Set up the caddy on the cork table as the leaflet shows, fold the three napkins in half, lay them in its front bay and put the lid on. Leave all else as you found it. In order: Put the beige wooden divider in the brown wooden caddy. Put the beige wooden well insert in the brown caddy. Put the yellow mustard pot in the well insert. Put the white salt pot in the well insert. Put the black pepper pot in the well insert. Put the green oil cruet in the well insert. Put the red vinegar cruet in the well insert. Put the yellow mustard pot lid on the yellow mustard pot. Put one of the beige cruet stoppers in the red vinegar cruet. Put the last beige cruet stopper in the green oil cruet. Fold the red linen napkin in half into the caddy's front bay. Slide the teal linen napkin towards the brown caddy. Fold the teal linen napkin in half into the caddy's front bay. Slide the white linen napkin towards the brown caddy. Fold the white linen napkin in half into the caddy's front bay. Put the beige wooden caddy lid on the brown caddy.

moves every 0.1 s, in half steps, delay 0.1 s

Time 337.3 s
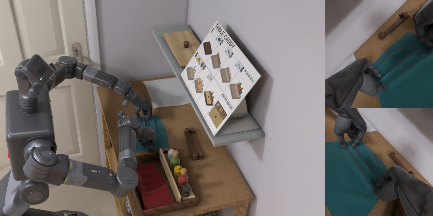C541 R484867610498600503586500550000t516539623i517553623m507545563r490543556l478542551e464827516 L481867656501600496400501496009t515473624i516441626m507456574r490460566l479461559e384809687

Li501507499
Li501508498
Li501507498
Li501505499
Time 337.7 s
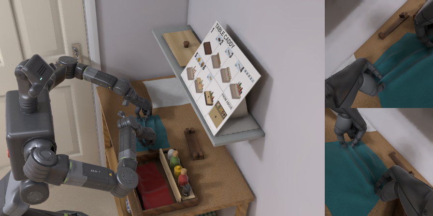C541 R484867610498600503586500550000t516539623i517553623m507545563r490543556l478542551e464827516 L481867656502600496400501496005t515472624i517448625m507456574r490460566l479461559e384809687

hold
Li500502500
Lt500499500i500499500
Lt500493499i500504498m500500499r500500499
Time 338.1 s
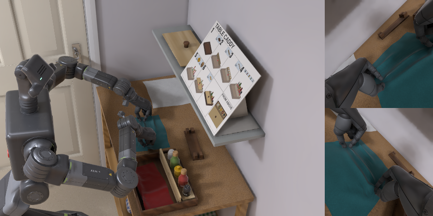C541 R484867610498600503586500550000t516539623i517553623m507545563r490543556l478542551e464827516 L481867656501600496400501496003t515472624i517451625m507456574r490460566l479461559e384809687

L499500498t501486497i502511495m500500497r500500497l500500497
Lt501483496i502511495
Lt501485496m500500497r500500497
Li501507497m500500497r500500497l501499498
